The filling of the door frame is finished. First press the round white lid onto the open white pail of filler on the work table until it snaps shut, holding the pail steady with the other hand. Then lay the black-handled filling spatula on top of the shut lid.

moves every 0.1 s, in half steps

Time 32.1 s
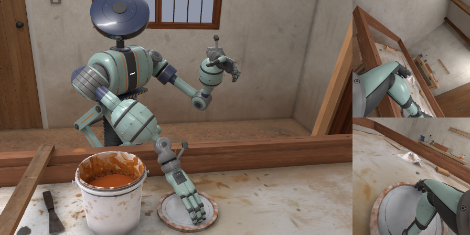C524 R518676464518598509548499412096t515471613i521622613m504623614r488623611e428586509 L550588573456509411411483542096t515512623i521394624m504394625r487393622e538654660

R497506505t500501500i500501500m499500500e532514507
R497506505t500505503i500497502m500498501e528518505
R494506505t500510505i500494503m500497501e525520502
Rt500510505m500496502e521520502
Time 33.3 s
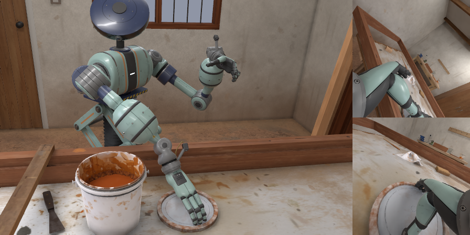C524 R518678464518598508547499412096t515471613i521628610m504627610r488624609e430585510 L550588573456509411411483542096t515512623i521394624m504394625r487393622e538654660

Rt499491492r499507495
R494506505500498500500t499491491m500502499r499508495
R494506505t500491491r499509495
Rt501491492r499510494
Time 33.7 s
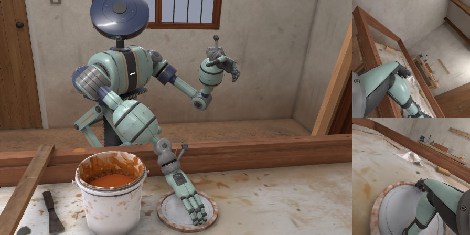C524 R518678464518598508548498412096t513468608i521628608m504628610r488625608e430585510 L550588573456509411411483542096t515512623i521394624m504394625r487393622e538654660

Rr498510494
Rt502491493r498511493
Rt502496498i500496503m500498502r499503500
Rt502500502m500497503r499501501
Rt502500502r499500501
Ri500499500m499500500
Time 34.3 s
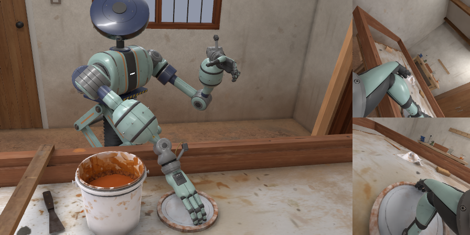C524 R518678464518598508548498412096t515468610i521625611m504626612r489624609e430585510 L550588573456509411411483542096t515512623i521394624m504394625r487393622e538654660

Rt500506503i500495503m500497501
Rt500515509i500489506m500493503
R495508504t500518510i500488506e527518504
R495510504t500514508i500493503e530516506
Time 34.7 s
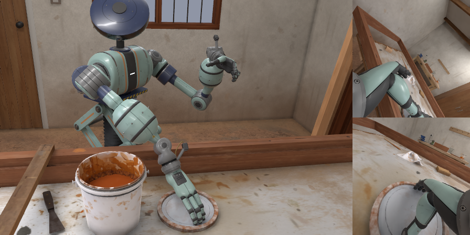C524 R518677464518598509548499412096t516469611i521618615m504624613r488625609e430585510 L550588573456509411411483542096t515512623i521394624m504394625r487393622e538654660

R495514504t500511507i500499501m499496502e528520505
Rt500507505i500504499m500499501
Rt500504503i500506498m499500500
Rt500503502i500506497m500501500
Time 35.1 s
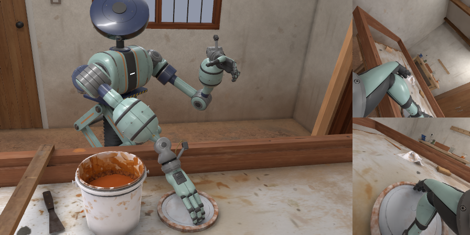C524 R518677464518598510549500413096t515470613i521617616m504622614r488625609e431584511 L550588573456509411411484542096t515512623i521394624m504394625r487393622e538654660

Ri500505497
Rt500502501m500502499
R496520499t500500499i500504497m500504498r500502498
Rt500495496i500507495m500507496r500505496
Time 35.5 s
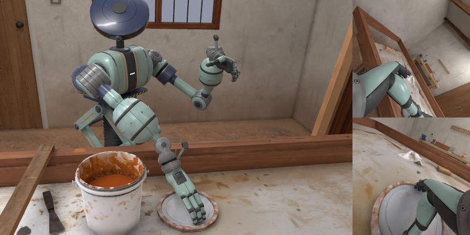C524 R518677465517598511549501413096t515470613i521621613m504623614r488625609e431584510 L550588573456509411411484542096t515512623i521394624m504394625r487393622e538654660

Rt500494494i500508494m500507495r500505496
Rt499494494m499505496r500506496
Rt499494494r499507495
Rt499493493m499503498r498508495
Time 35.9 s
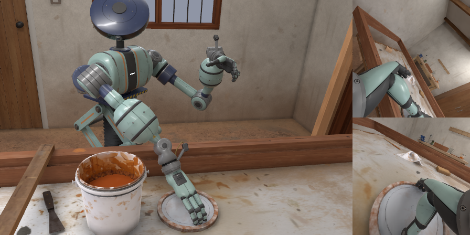C524 R518678464518598508548499412096t516468609i521630607m505628609r489625608e432584511 L550588573456509411411483542096t515512623i521394624m504394625r487393622e538654660

Rt499492493r498510494
Rt499492493m499504498r498511493
Rt500491493r497512493
Rt500490492m499505498r497513492
Rt500489492r497514491
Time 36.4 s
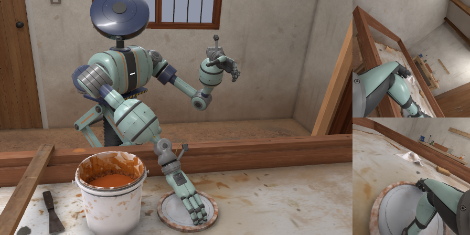C524 R518678464518598508548498412096t515468609i521630607m504628609r489625607e432584511 L550588573456509411411483542096t515512623i521394624m504394625r487393622e538654660

Rt500488491m499505497r497515490
Rt501487490m499506497r497516489
R492506504t501487489r497517488
R492502504t501486488r496517487
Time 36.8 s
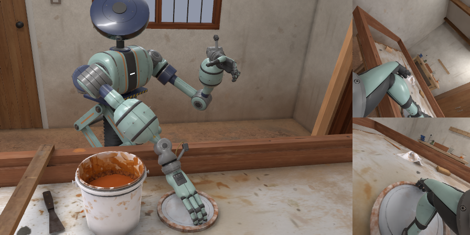C524 R518678464518598509548499412096t514468610i521630607m504629609r488626607e431584511 L550588573456509411411483542096t515512623i521394624m504394625r487393622e538654660

R493498503t501485486m499506497r496518487e505526493
R494492501t502484486r496518486e503526492
R494488501t502488488m500503498r498514489
R498480503t500498499m501497502r502493505
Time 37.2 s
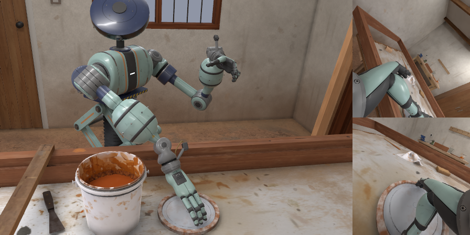C524 R518677464518598509548499412096t517462605i521630607m503635606r484644594e429585510 L550588573456509411411483542096t515512623i521394624m504394625r487393622e538654660

R497476505t499500501m501496502r503489509
R494480505t498501501r502489509
R495488504t499501501
hold
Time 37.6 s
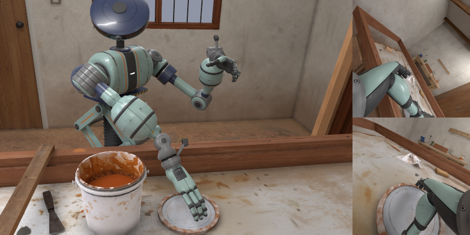C524 R518673464518598509548499412096t515463606i521630607m504631608r487632603e428583510 L550588573456509411411483542096t515512623i521394624m504394625r487393622e538654660

hold
hold
Ri500499500
Rt500504504i500495505m500497503r500499501
Rt501511510i500493509m500490509r500494505
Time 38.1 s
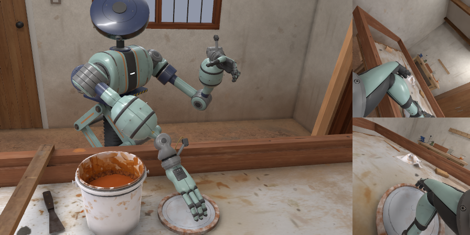C524 R518673464518598509548499412096t515465608i521628609m504630609r487631605e428583510 L550588573456509411411483542096t515512623i521394624m504394625r487393622e538654660

Rt502517513i500483514m500484513r500488510
Rt498519512i500480512m500483512r500485512
Rt500515508i500483509m500489508r500483511
Rm500490505r500488507
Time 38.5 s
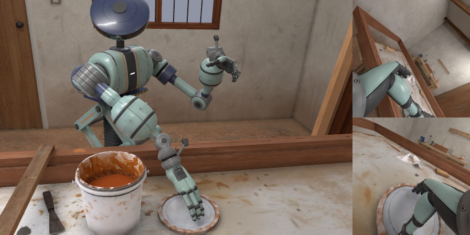C524 R518673464518598509548499412096t515484621i521609623m504613622r487616617e428583510 L550588573456509411411483542096t515512623i521394624m504394625r487393622e538654660

Rt501504502r500491504
Rr500496502
R491500506499502502500t499504501i500493502m500495501r500494501
R483500508497508505500t499507501i500489501m500493500r500492501e514516500
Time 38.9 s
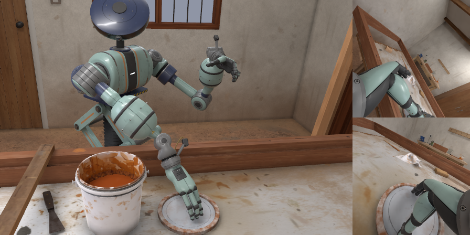C524 R517673464518598508548499412096t515489623i521605624m504606625r487606621e428583510 L550588573456509411411483542096t515512623i521394624m504394625r487393622e538654660

R478500511494514508500t500509501i500487501m500490500r500490500e513516499
R475502512494516508500t500510501i500489500m500489500r500489500
R476500517495514507500t500511500i500490500m500489500r500489500
R478500526497510505500t500511500i500489500m500489500r500489500e510510500
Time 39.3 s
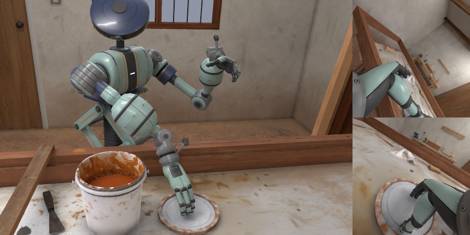C524 R512674466513599503538498408072t515503625i521588626m504592625r487591622e427581510 L550588573456509411411483542096t515512623i521394624m504394625r487393622e538654660

R476498539498508503500t500511500i500489500m500489500r500489500e501512496
R470498552501510503500t500510500i500495500m500489500r500489500e498504499
R466498564502512504500t500504500i500496500m500495500r500495500
R464500570501514506500t500503500i500497500m500495500r500495500
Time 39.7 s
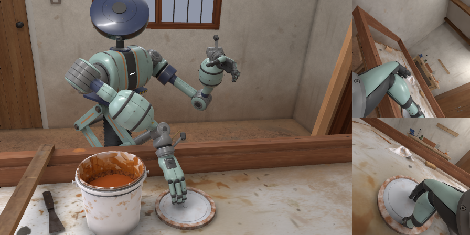C524 R508673475511599502532499405053t515513625i521580626m504581625r487580622e422580510 L550588573456509411411483542096t515512623i521394624m504394625r487393622e538654660

R462500573499514504500t500503500m500497500
R462498573499514504500t500501500i500499500m500499500
R464500567501512503500t500509499i500494499m500497500
R472500556501510503500t501517497i500490498m500495499
